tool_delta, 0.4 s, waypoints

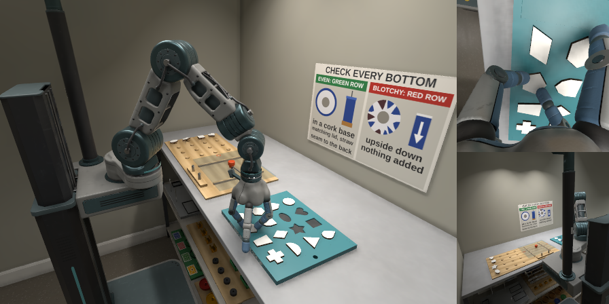R 60 524 655, 1 100 0, 98 -1 -19, 22, tips 0 -20 157, 110 0 149, 0 21 157, -110 0 148. Base. Camera 558, -1 40 92, 100 1 0

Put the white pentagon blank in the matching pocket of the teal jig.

R500500496501500499511t500494501i513500490m500506501r487500490
